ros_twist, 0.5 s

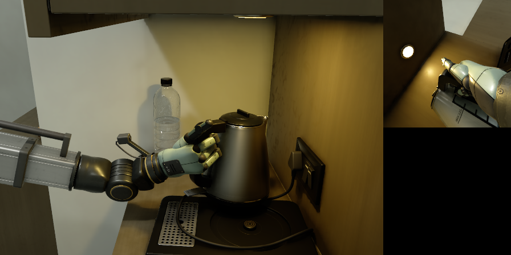R 150 -709 201, 52 -77 37, -85 -49 17, 0, tips 64 96 80, 22 43 80, 7 29 58, -11 36 62. Camera -517 -638 441, 94 -2 -33, -2 -100 1

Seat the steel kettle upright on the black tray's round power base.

twist: {linear: {x: -0.076, y: -0.005, z: -0.020}, angular: {x: -0.01, y: 0.00, z: -0.14}}
gripper: {position: 0.000}
thumb: {thumb_x: -0.008, thumb_y: 0.004, thumb_z: -0.002}
index: {index_x: 0.000, index_y: 0.000, index_z: 0.000}
middle: {middle_x: 0.000, middle_y: 0.000, middle_z: 0.000}
ring: {ring_x: 0.000, ring_y: 0.000, ring_z: 0.000}
